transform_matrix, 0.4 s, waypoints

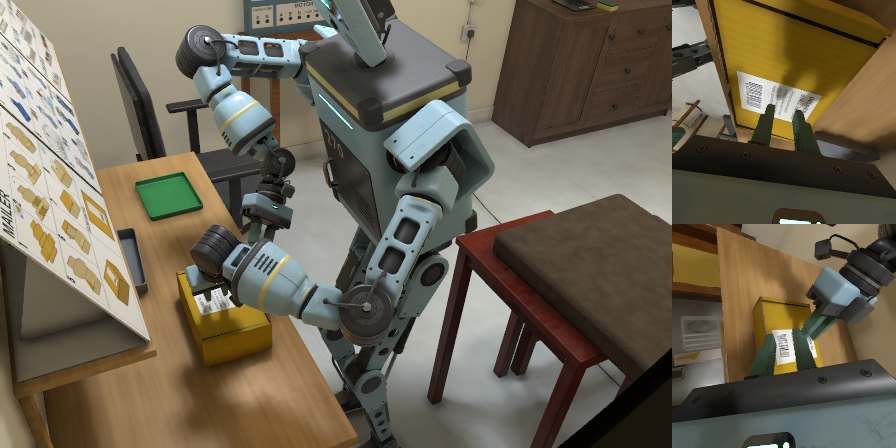R 350 101 989, 48 64 -60, 78 0 62, 24. L 455 123 930, -7 -40 -91, 100 0 -7, 26. Base. Camera 685 1110 1883, -37 -71 -61, -90 43 5
right matrix: -0.399 0.784 0.476 0.350 0.767 0.000 0.642 0.101 0.503 0.621 -0.601 0.989; gripper: 0.024
left matrix: -0.027 0.997 -0.067 0.455 0.916 -0.002 -0.400 0.123 -0.399 -0.072 -0.914 0.930; gripper: 0.026
base: 0.000 0.000 0.000

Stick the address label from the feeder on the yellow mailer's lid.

right matrix: -0.404 0.783 0.473 0.349 0.766 0.007 0.642 0.102 0.499 0.622 -0.603 0.991
left matrix: 0.005 1.000 0.001 0.421 0.958 -0.005 -0.288 0.122 -0.288 0.003 -0.958 0.920
base: 0.001 0.000 0.000
